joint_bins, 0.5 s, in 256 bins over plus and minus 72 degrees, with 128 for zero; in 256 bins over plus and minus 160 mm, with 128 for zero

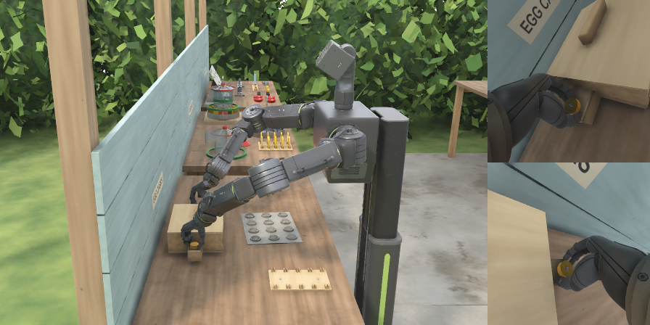R joints 82 37 -115 94 42 -73 115, 563 -215 60, 0 0 -100, 78 -62 0, 31, tips 12 17 104, 20 61 105, 5 61 105, -9 33 55, -18 32 50. L joints 86 37 -120 92 54 -26 47, 561 121 59, -1 0 -100, -82 57 1, 31, tips 13 -17 104, 20 -61 105, 5 -61 105, -8 -33 55, -18 -33 50. Torso joints 789. Base. Camera 437 1704 882, -3 -95 -32, -100 3 0

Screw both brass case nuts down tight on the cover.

138 143 113 132 121 187 69 99 128 128 128 128 128 128 128 128 128 128 128 128 128 128 128 113 119 148 133 100 65 205 99 128 128 128 128 128 128 128 128 128 128 128 128 128 128 128 129 128 128 128
